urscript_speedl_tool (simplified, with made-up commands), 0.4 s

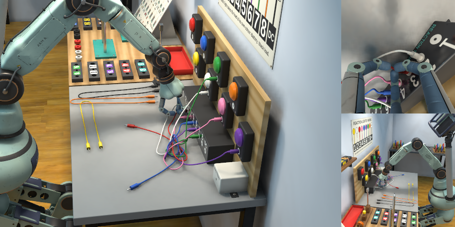R 72 956 1596, 36 93 6, 91 -36 18, 14, tips 0 -26 134, 8 -5 133, -8 -5 134. Base. Camera 988, 2 52 86, 100 -4 0

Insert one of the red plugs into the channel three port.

speedl(in_tool([0.002, 0.032, 0.011, -0.20, 0.01, 0.01]), a=5)
rq_move(250)
set_thumb([0.000, 0.000, 0.000])
set_index([0.000, 0.000, 0.000])
set_middle([0.000, 0.000, 0.000])
set_base([0.000, 0.000, 0.000])
